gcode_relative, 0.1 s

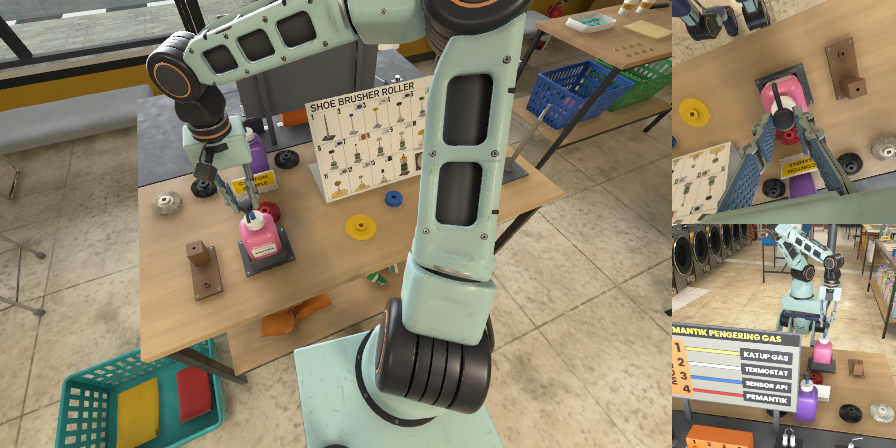R 414 221 1037, 0 -1 -100, -8 100 -1, 28. Camera -10 118 1502, 56 -13 -82, -23 -97 0

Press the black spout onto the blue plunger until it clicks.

G91 G1 X0.0 Y0.0 Z0.0 A0.0 B0.0 C0.0 S14.9
